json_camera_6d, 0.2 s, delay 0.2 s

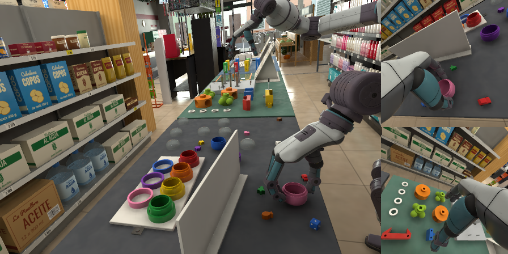R 280 -393 1310, 12 93 35, -80 -12 58, 119, tips 21 -14 152, 30 130 154, 6 130 155. L 246 145 579, 13 93 35, 99 -14 2, 53, tips 21 -21 154, 30 -94 155, 6 -96 155. Base. Camera 402, -12 -93 -35
{"right": {"position": [0.280, -0.393, 1.310], "rotation": [-0.582, 0.352, -0.733, -0.804, -0.118, 0.583], "gripper": 0.119, "thumb": [0.021, -0.014, 0.152], "index": [0.030, 0.130, 0.154], "middle": [0.006, 0.130, 0.155]}, "left": {"position": [0.246, 0.145, 0.579], "rotation": [-0.071, -0.342, 0.937, 0.990, -0.142, 0.023], "gripper": 0.053, "thumb": [0.021, -0.021, 0.154], "index": [0.030, -0.094, 0.155], "middle": [0.006, -0.096, 0.155]}, "base": [0.000, 0.000, 0.000]}

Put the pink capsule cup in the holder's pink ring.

{"right": {"position": [0.280, -0.393, 1.311], "rotation": [-0.583, 0.352, -0.733, -0.804, -0.118, 0.583], "gripper": 0.119, "thumb": [0.021, -0.014, 0.152], "index": [0.030, 0.130, 0.154], "middle": [0.006, 0.130, 0.155]}, "left": {"position": [0.244, 0.128, 0.576], "rotation": [-0.105, -0.337, 0.935, 0.986, -0.154, 0.055], "gripper": 0.034, "thumb": [0.022, -0.039, 0.151], "index": [0.029, -0.080, 0.153], "middle": [0.006, -0.089, 0.154]}, "base": [0.000, 0.000, 0.000]}
